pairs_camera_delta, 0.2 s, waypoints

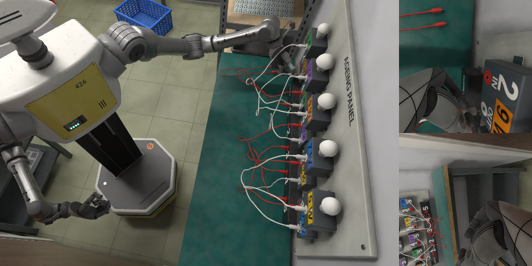R -383 267 995, 77 -64 -5, 60 68 43, 10, tips 17 32 122, 18 70 123, 7 47 80, -11 43 71. L 411 -256 1086, 50 85 -19, -4 -20 -98, 1, tips 18 -37 122, 19 -60 124, 7 -49 68, -11 -46 60. Base. Camera 1868, -2 -45 -90

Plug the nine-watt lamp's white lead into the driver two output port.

R: position x=+0 y=+0 z=+0 thumb thumb_x=+0 thumb_y=+0 thumb_z=+0 index index_x=+0 index_y=+0 index_z=+0 middle middle_x=+0 middle_y=+0 middle_z=+0 ring ring_x=+0 ring_y=+1 ring_z=+0 | L: position x=+1 y=+1 z=+0 rotation rx=+0.2 ry=-0.4 rz=+0.2 grip=-1 thumb thumb_x=+1 thumb_y=-6 thumb_z=-1 index index_x=+1 index_y=+6 index_z=-3 middle middle_x=+0 middle_y=+0 middle_z=+0 ring ring_x=+0 ring_y=+1 ring_z=+0
